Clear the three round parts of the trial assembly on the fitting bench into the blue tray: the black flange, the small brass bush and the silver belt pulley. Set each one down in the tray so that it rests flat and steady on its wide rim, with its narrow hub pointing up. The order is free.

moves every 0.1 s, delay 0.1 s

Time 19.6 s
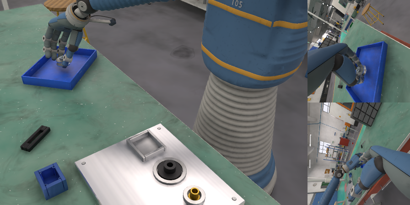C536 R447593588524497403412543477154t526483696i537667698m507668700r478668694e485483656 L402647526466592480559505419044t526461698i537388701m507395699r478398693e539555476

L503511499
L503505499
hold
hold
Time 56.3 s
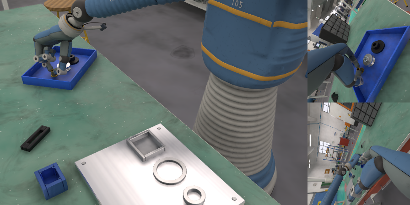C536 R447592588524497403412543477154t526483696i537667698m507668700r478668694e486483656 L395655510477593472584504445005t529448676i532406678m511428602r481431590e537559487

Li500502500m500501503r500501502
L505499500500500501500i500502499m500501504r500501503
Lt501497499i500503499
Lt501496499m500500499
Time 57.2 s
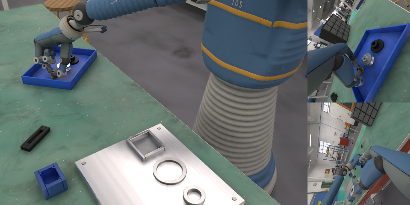C536 R447593588524496403412543477154t526483696i537667698m507668700r478668694e485483656 L394656510476593472584505445006t529449676i532405678m511429604r481432593e537560486

L504492500t500504500i499496499
L504484500t500505500i499493500m500501504r500501503
L505475500t500503500i499494500m500501508r500502508
L505465500m500500509r500502510
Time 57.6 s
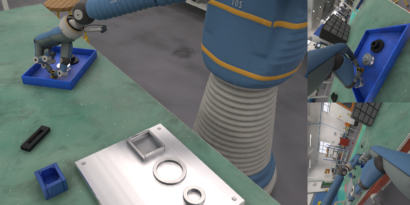C536 R447593588524496403412543477154t526483696i537667698m507668700r478668694e485483656 L394655510476593472584505445013t529453676i532400678m511429606r481433594e537559486

L507456503m500500509r500502508e500481497
L511447509r500501505
L515444515
L518445517m500500502r500500502
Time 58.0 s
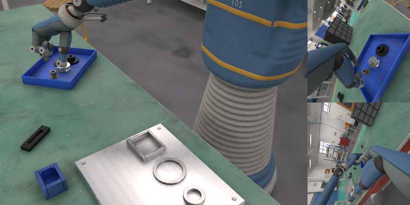C536 R447593588524496403412543477154t526483696i537667698m507668700r478668694e485483656 L396642511476593472584505445016t529455676i531396678m511430617r482435605e538547482

L517453518
L514464514
L510476509
hold
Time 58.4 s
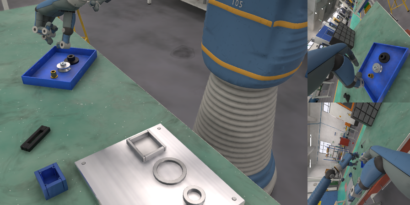C536 R448592588524496403412542477154t526483696i537667698m507668700r478668694e485483656 L400626517475593472583506445016t529455676i531396678m511430619r482435607e541530481

L504495502
hold
hold
hold
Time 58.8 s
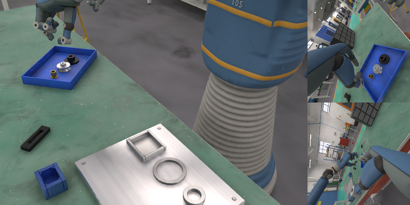C536 R447593588524496403412543477154t526483696i537667698m507668700r478668694e485483656 L401624518476593472584505445016t529455676i531396678m511430619r482435607e541528481

hold
hold
hold
hold
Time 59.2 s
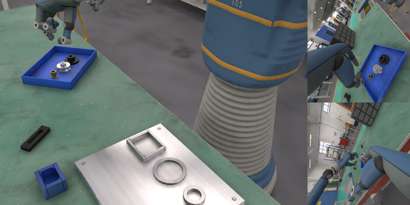C536 R447593588524497403412543477154t526483696i537667698m507668700r478668694e485483656 L401624518476593472584505445016t529455676i531396678m511430619r482435607e541528481

hold
hold
hold
hold
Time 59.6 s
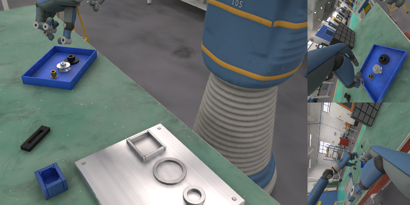C536 R447593588524497403412543477154t526483696i537667698m507668700r478668694e485483656 L401624518476593472584505445016t529455676i531396678m511430619r482435607e541528481

done
